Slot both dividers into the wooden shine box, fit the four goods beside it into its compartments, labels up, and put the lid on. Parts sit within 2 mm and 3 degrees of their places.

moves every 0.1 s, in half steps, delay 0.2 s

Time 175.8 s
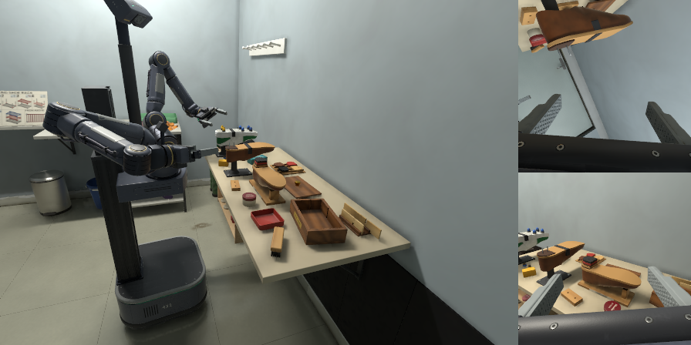C524 R458567461565507576575484436110e351544450 L447569610579507439558458570110e361499637

hold
L500486502
L500466502
L498442500
R498498502 L498422500
L500426502
L500442502
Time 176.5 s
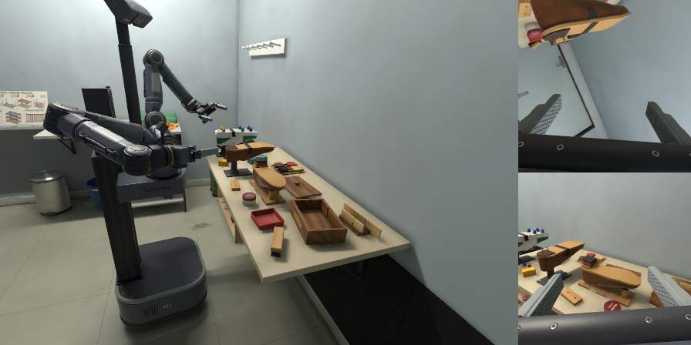C524 R458567461565507576575484436110e351545450 L447561610579507438558458570110e355498633

L500466502
hold
hold
L502500500
hold
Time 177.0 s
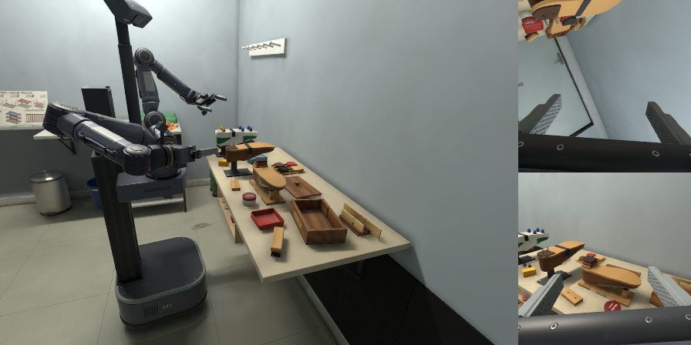C524 R458567461565507575575484436110e351544450 L447550610578507438558458570110e344497627

B500499499
B501493496
B502481489
B503467481
B503455474
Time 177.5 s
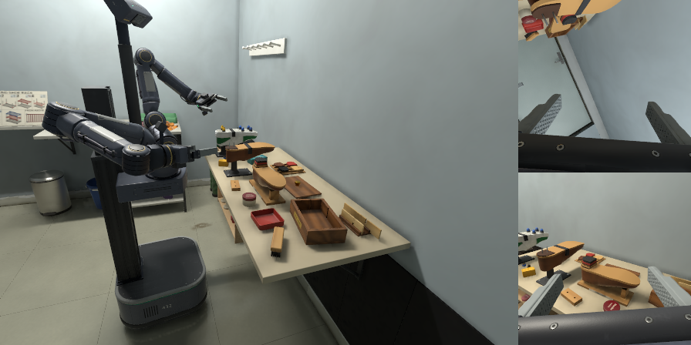C524 R458567460566507575575484436110e351544449 L448550609578507438559458569110e345497626

B504447469
B504440464
B504437462
B504434462
R500500498 B505436463
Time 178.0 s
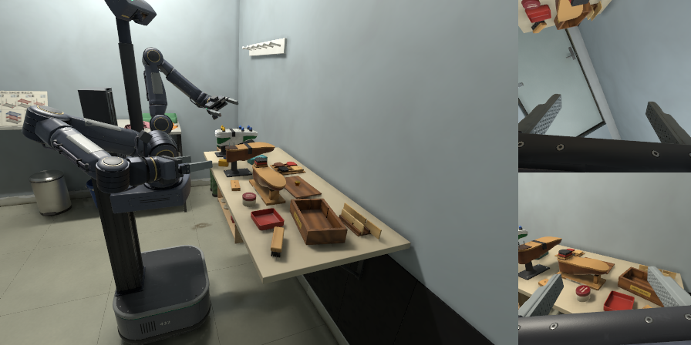C524 R460567426574507567567484428110e352544430 L467550575571507430566458562110e364497607

B505439464
B504448469
L497500505 B503458475
B502468481
B502481489
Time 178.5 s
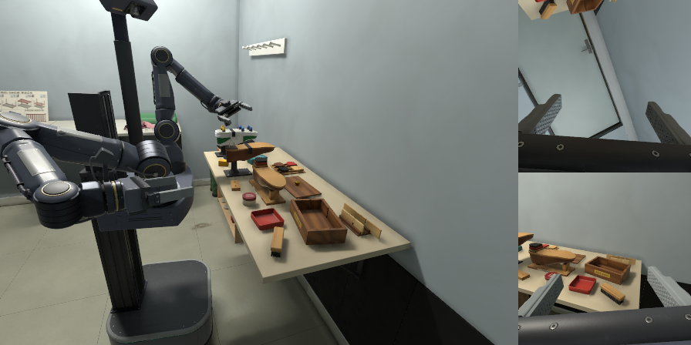C524 R458567388581507558558484420110e351544405 L483550534561507421573458554110e385497578

B502491495
B503491494
B507481488
B512468480
B516457473
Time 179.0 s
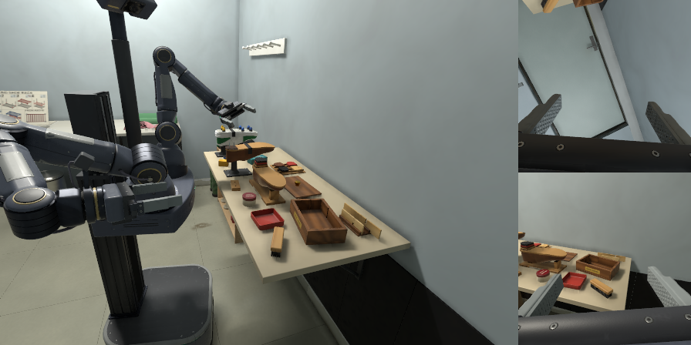C524 R456567379583507555555484418110e350544396 L487550525559507419575458551110e392497568

B518448468
B520442464
B521439461
B521437460
B521438461
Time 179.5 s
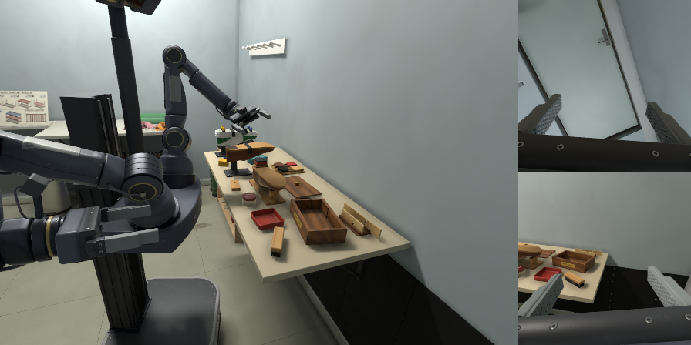C524 R456567347589507545545484412110e353544379 L503550488549507413580458542110e411497546

B520442464
B517450468
B514458474
B511470481
B507482488
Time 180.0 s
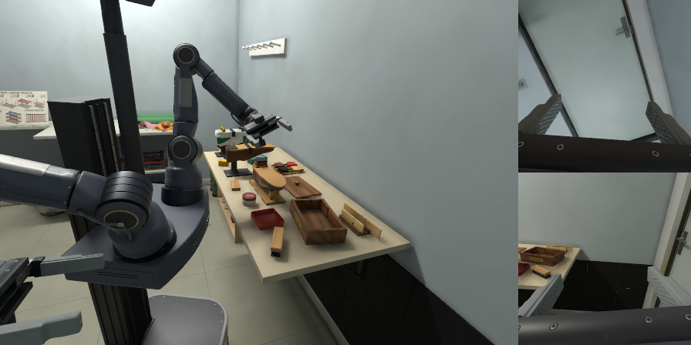C524 R450567311594507533534484407110e352544356 L515550445537507407585458531110e433497514

hold
hold
hold
hold
hold
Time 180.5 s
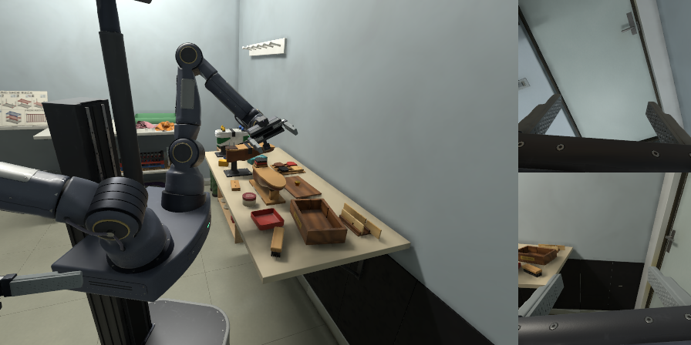C524 R448567304595507530531484406110e352544350 L517550437535507406586458529110e438497504

hold
hold
L509506504506500493494
L521514509512502484483
L532522513517504477500
L538526514522504472479
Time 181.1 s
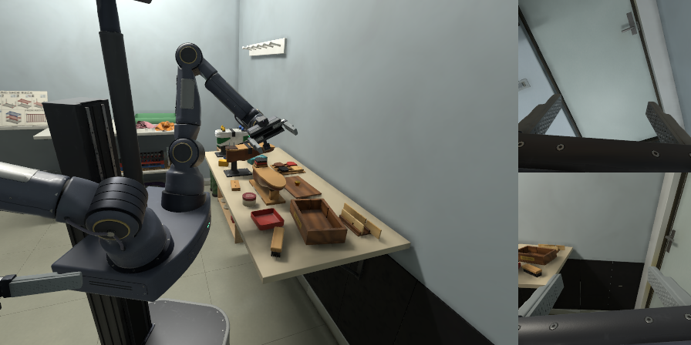C524 R448567304595507530531484406110e352544350 L518550436535507407585456528110e439497504

L540530515523504470500
L539530517523504470489
L539530517523506470500
L539528517523508470490
L540530515523508470500
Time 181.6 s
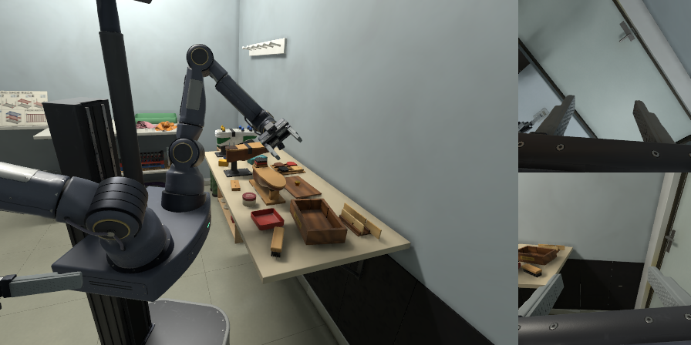C524 R448567304595507530531484406110e352544350 L527557440534516407572432515071e448497504

L540530515523508470489
L540530515523508470500
L539530517525510471490
L539530517525510471500
L537528516522510472489
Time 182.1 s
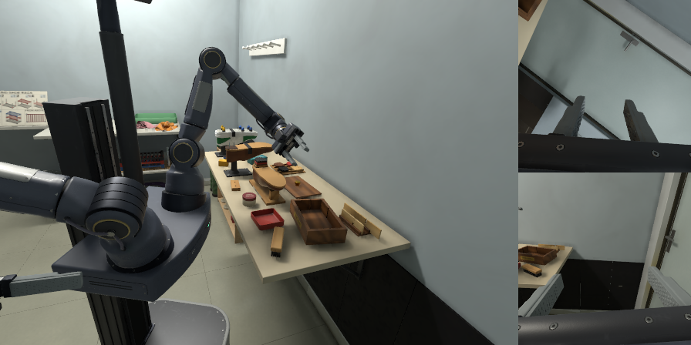C524 R448567304595507530531484406110e352544350 L537565443533526409551414494050e459499503

L539530517522512472500
L539530517522512472493
L540530515522514472500
L538528514522514472500
L537528516522514472500
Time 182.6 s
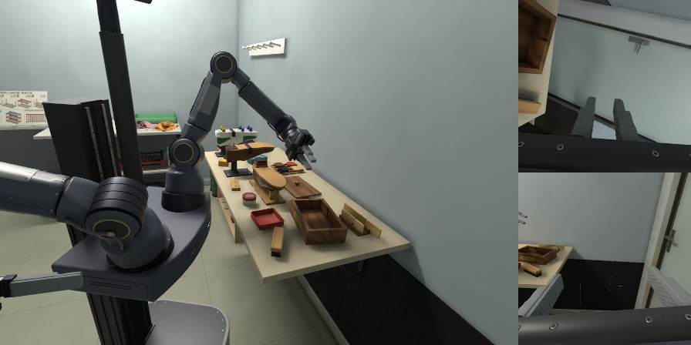C524 R448567304595507530531484406110e352544350 L548573447532537413526408470022e469502503

L539528517522516472500
L539530517522516474500
L537530516522516474500
L537530516522518472500
L539528517522518474500
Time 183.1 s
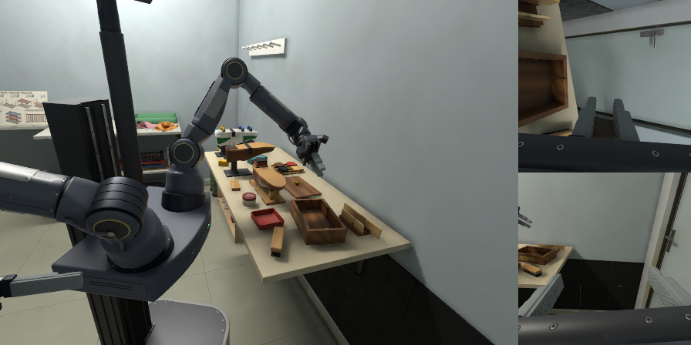C524 R448567304595507530531484406110e352544350 L557580451530545416500412452022e478507502

L537528516522518476500
L537528516522520474500
L537528516520520474500
L537528516520520476500
L539530517522522476500
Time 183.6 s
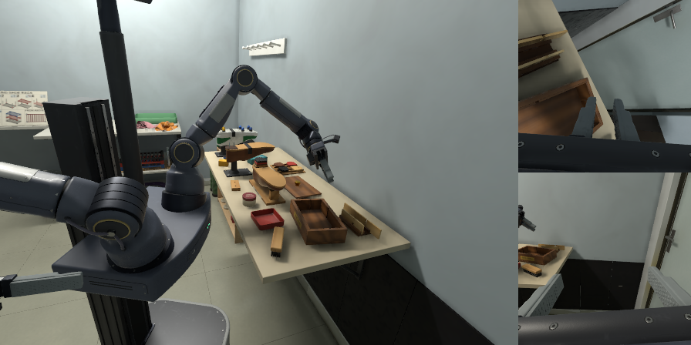C524 R448567304595507530531484406110e352544350 L567588455528555421471427438022e487512501

L537528516522522476500
L537528516522522476500
L537528516519522478500
L539528517519524478500
L539528517521524478500
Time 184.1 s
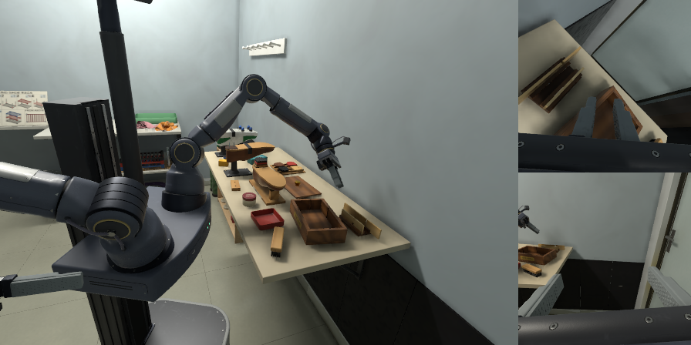C524 R449567304595507530531484406110e352544350 L579597459526564428441451436022e496520500

L537528516521526480500
L537528516521526480500
L537528518519526480500
L535528516519526480500
L537530516519528480500
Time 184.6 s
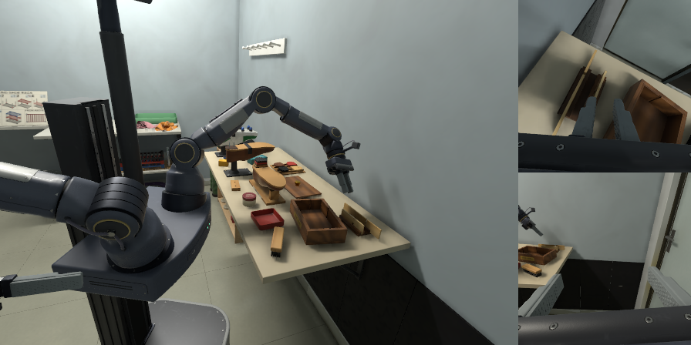C524 R449567304595507530531484406110e352544350 L589605463523572434420476445022e505530497

L536528512518526482500
L526528502513520487500
L518530492510514490500
L508520490
L503508495
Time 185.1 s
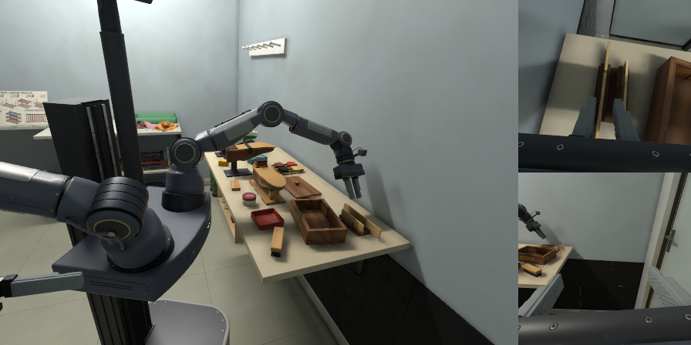C524 R449567304595507530531484406110e352544350 L598612466521578441407497464022e513542495

hold
L498500500
hold
hold
hold
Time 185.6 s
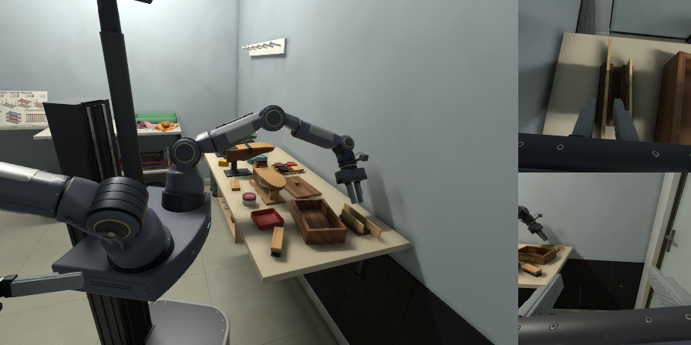C524 R449567304595507530531484406110e352544350 L600616465521579442406500466022e514544493

hold
L498498502
hold
L498496502
hold
L498498502
hold
L499508494
L502526480
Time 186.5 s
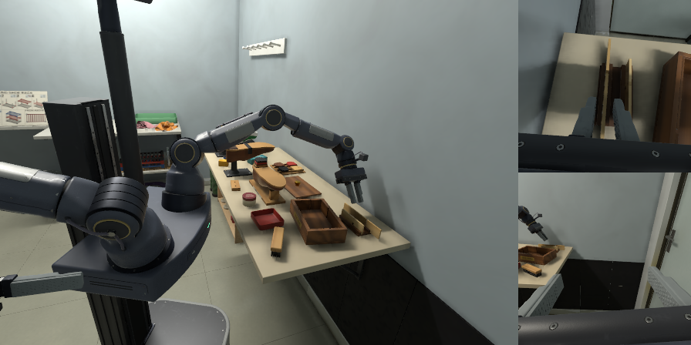C524 R449567304595507530531484406110e352544350 L600615465521579442406500466022e514544493

L507540467500502500500
L510544465
L508540471
L507530479
L505518487
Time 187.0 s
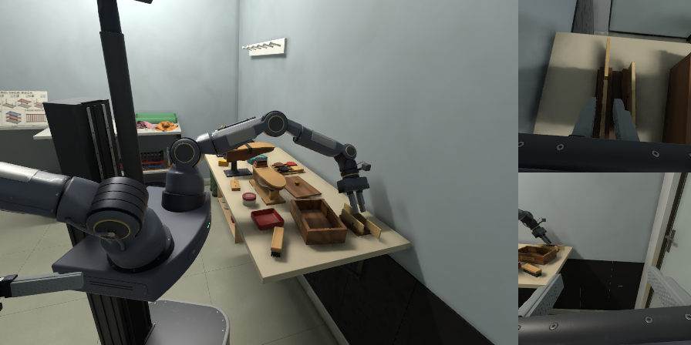C524 R449567304595507530531484406110e352544350 L601624458520579442406500467022e516548491

hold
hold
L498498502
L498498502500500500478
hold
hold
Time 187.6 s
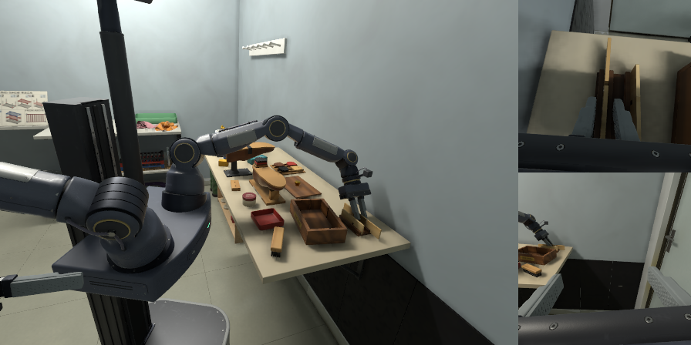C524 R449567304595507530531484406110e352544350 L602627456520579442406500467022e518552489

hold
hold
hold
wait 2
L498476500e495484493
L498454500e490472492
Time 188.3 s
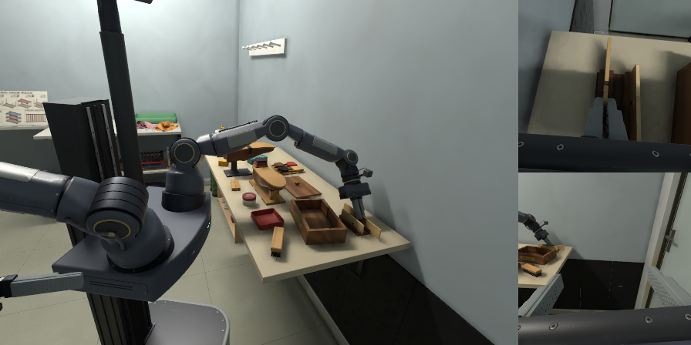C524 R449567304595507530531484406110e352544350 L602627456520579442406500467004e518552489

L498442500500494498500e487458495
L498448502498486500500
L500458502498476500500
L499474504500468500500
L497480503500462500500
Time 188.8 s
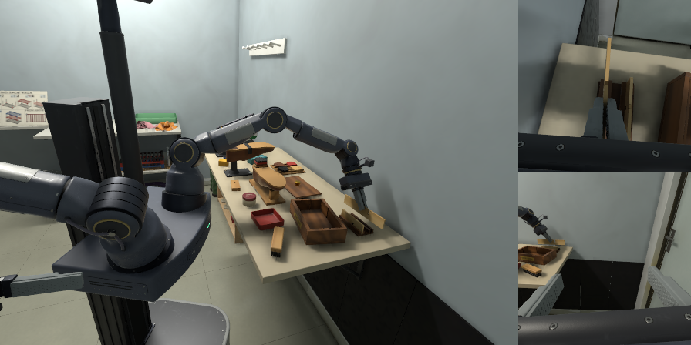C524 R449567304595507530531484406110e352544350 L602616456525579443408500460004e515544488

L494482501500462500500
L494482501500462500500
L491484502500460500500
L489486502500462500500
L487488503500462500500
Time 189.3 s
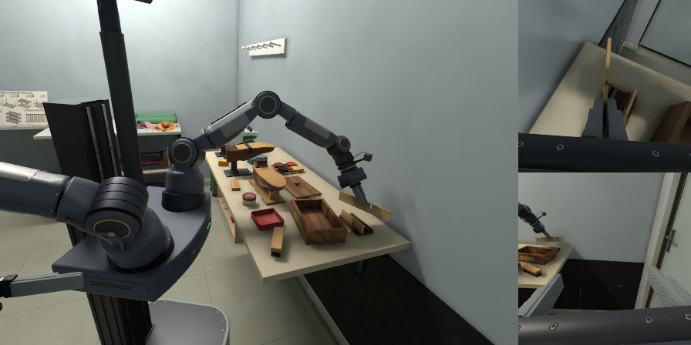C524 R449567304595507530531484406110e352544350 L602612456542579455427500432004e508531485

L485488501500462500500
L484488500500462500500
L482490500500462500500
L481492502500462500500
L481492502500460500500
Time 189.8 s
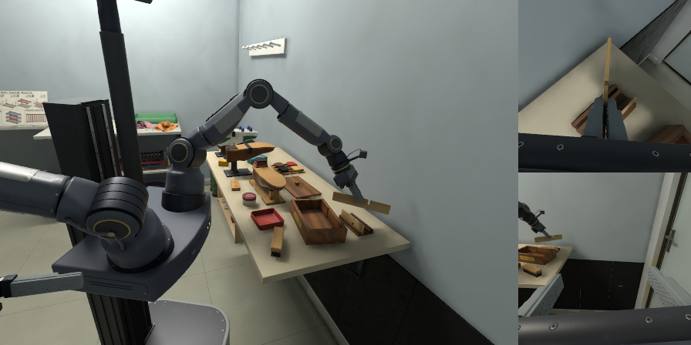C524 R449567304595507530531484406110e352544350 L598609456555579472455500411004e502521477

L481494502502460500500
L481496502502462500500e475494407
L481496502500462500500e474504406
L479498502500462500500e474512406
L477500501500462500500e472520402
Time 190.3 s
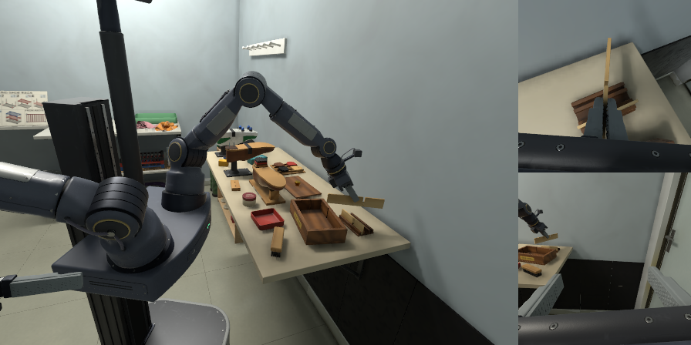C524 R449567304595507530531484406110e352544350 L594608457561579491485500401004e495516459

L477498501500462500500
L477498503500460500500
L477500503500460500500
L477500503500460500500
L477500503502462500500
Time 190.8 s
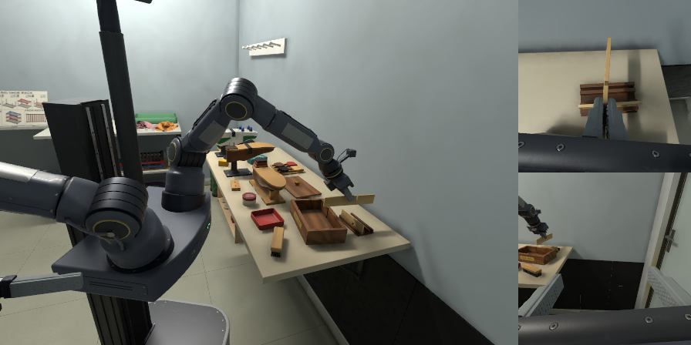C524 R449567304595507530531484406110e352544350 L588607457560579514524500403004e488521435

L477500503502462500500
L475500503500460500500
L475500503500460500500
L475500501500462500500
L475500503500462500500
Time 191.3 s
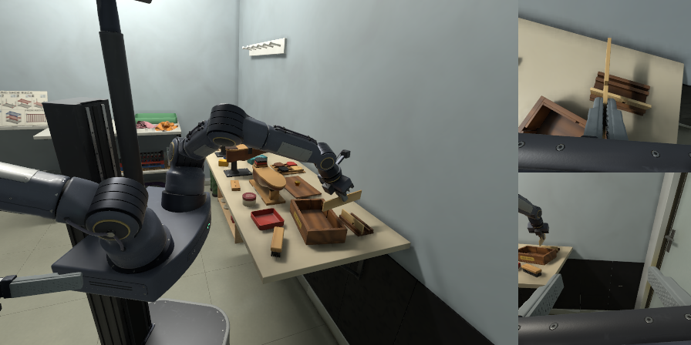C524 R449567304595507530531484406110e352544350 L582607457551579534556500417004e482536416

L473500502500462500500
L473500500500462500500
L473500500500462500500
L475500501500462500500
L473500502500460500500
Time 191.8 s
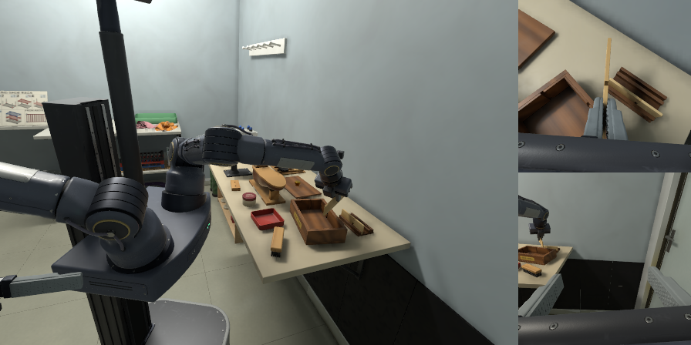C524 R448567304595507530531484406110e352544350 L575607457536579550581500441004e480547408

L473500500500460500500e511532496
L473498500500462500500e513528499
L471500500500462500500
L472500498500462500500
L474500498500462500500
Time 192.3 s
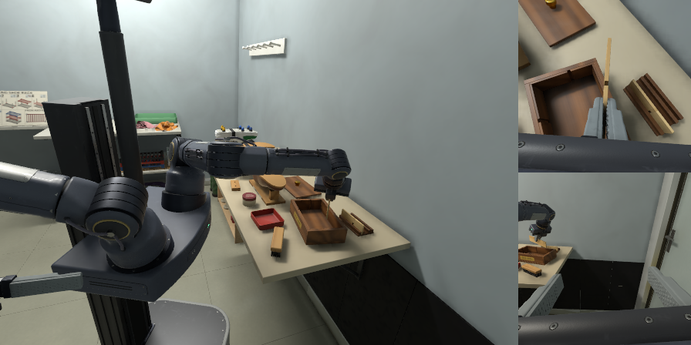C524 R449567304595507530531484406110e352544350 L568607456516579560596500473004e482555406

L476502499500462500500
L478506499500464500500
L484514500500470500500
L490522500498480500500
L494522501498490500500
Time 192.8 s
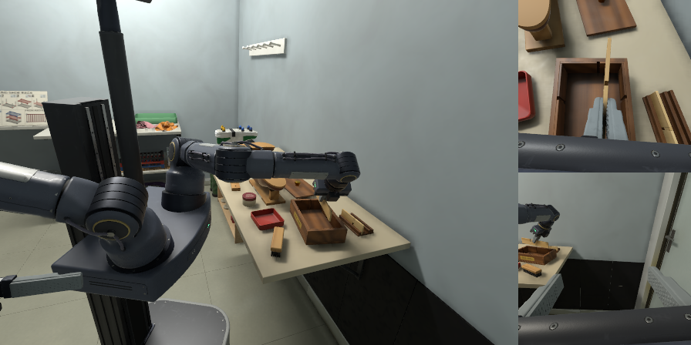C524 R449567304595507530531484406110e352544350 L563608455497578562600500504004e487559409

L498514502
hold
L500502502
hold
hold
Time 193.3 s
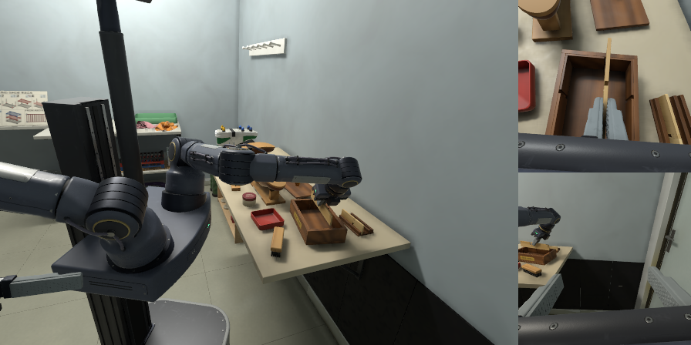C524 R449567304595507530531484406110e352544350 L561612455491579561599500514004e489561410

hold
L498508500498498500500
L498516498
L498514500
L498508502500500502500
L501504504
L503502505
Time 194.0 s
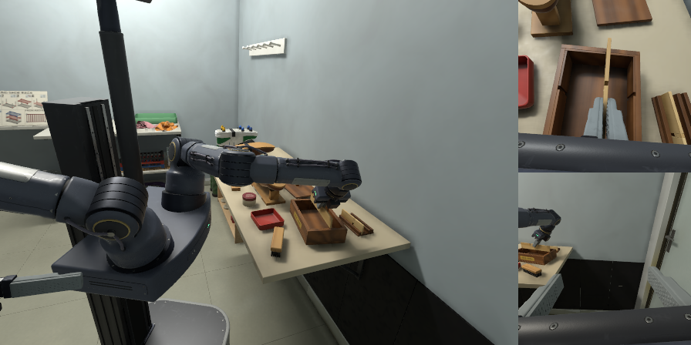C524 R449567304595507530531484406110e352544350 L561615454491579560599500515004e489562410

L500500502e497510497
L496498499e491506494
L494498499
L494498499
L496500501500500500500
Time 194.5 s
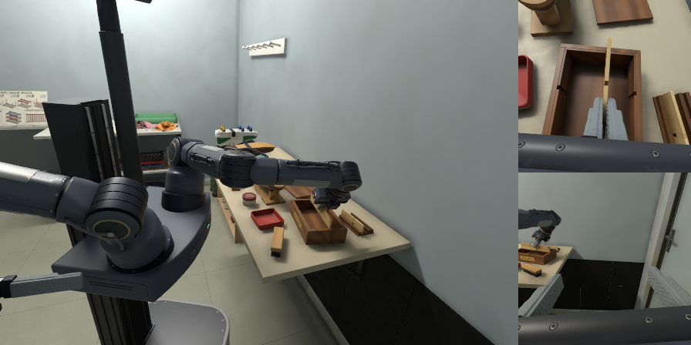C524 R449567304595507530531484406110e352544350 L561616454490579560599501515004e489563410

L500500502
L499502504
L499504504
L499504504
hold
